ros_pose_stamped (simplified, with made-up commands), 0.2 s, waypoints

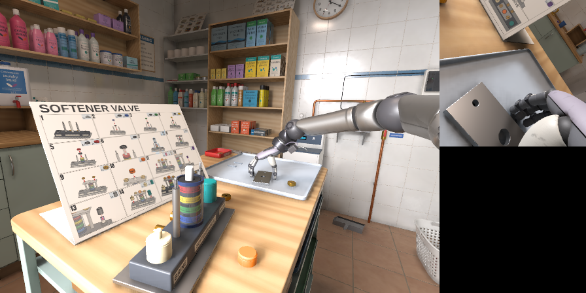R 475 -533 16, 0 0 -100, 98 21 0, 69, tips 12 -1 104, 17 80 105, 4 80 105, -11 80 102. Base. Camera 232 201 271, 50 -85 -19, -86 -51 3
pose: {position: {x: 0.4753, y: -0.5330, z: 0.0161}, orientation: {x: 0.627, y: 0.779, z: 0.000, w: 0.001}}
gripper: {position: 0.0688}
thumb: {thumb_x: 0.0124, thumb_y: -0.0013, thumb_z: 0.1043}
index: {index_x: 0.0172, index_y: 0.0801, index_z: 0.1053}
middle: {middle_x: 0.0036, middle_y: 0.0800, middle_z: 0.1051}
ring: {ring_x: -0.0107, ring_y: 0.0803, ring_z: 0.1022}
base: {forward: 0.0000, left: 0.0000, turn_left: 0.000}

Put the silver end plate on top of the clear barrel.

pose: {position: {x: 0.4752, y: -0.5333, z: 0.0151}, orientation: {x: 0.627, y: 0.779, z: 0.000, w: 0.002}}
gripper: {position: 0.0673}
thumb: {thumb_x: 0.0125, thumb_y: 0.0012, thumb_z: 0.1043}
index: {index_x: 0.0172, index_y: 0.0781, index_z: 0.1053}
middle: {middle_x: 0.0036, middle_y: 0.0781, middle_z: 0.1051}
ring: {ring_x: -0.0106, ring_y: 0.0784, ring_z: 0.1022}
